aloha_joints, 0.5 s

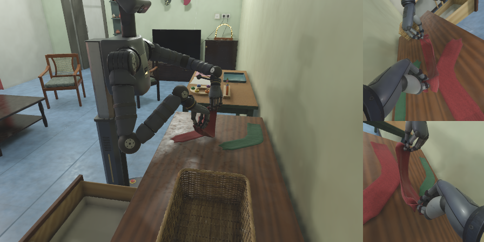R joints 4 25 -18 136 25 -87 5, 411 -141 929, 6 0 -100, 86 51 5, 0, tips 16 31 123, 21 45 124, 4 45 124, -12 47 122, -27 49 109. L joints 64 42 -76 97 98 -60 -48, 484 83 929, 0 -3 -100, 6 100 -3, 0, tips 15 -36 125, 22 -49 125, 3 -48 125, -12 -47 122, -27 -49 109. Torso joints 746. Base. Camera 376 -1182 1445, -5 90 -43, 100 6 0
[1.118, 0.728, -1.334, 1.698, 1.711, -1.040, -0.832, 0.00, 0.015, -0.036, 0.125, 0.022, -0.049, 0.125, 0.003, -0.048, 0.125, -0.012, -0.047, 0.122, -0.027, -0.049, 0.109, 0.065, 0.442, -0.316, 2.373, 0.442, -1.526, 0.094, 0.00, 0.016, 0.031, 0.123, 0.021, 0.045, 0.124, 0.004, 0.045, 0.124, -0.012, 0.047, 0.122, -0.027, 0.049, 0.109, 0.746, 0.000, 0.000, 0.000]

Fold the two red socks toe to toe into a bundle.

[1.043, 0.859, -1.279, 1.646, 1.787, -1.057, -1.012, 0.00, 0.017, -0.056, 0.119, 0.020, -0.039, 0.122, 0.004, -0.044, 0.123, -0.012, -0.046, 0.122, -0.027, -0.049, 0.109, 0.045, 0.326, -0.555, 2.369, 0.209, -1.513, 0.164, 0.00, 0.016, 0.041, 0.120, 0.020, 0.039, 0.121, 0.004, 0.043, 0.123, -0.012, 0.047, 0.122, -0.027, 0.049, 0.109, 0.746, 0.000, 0.000, 0.000]
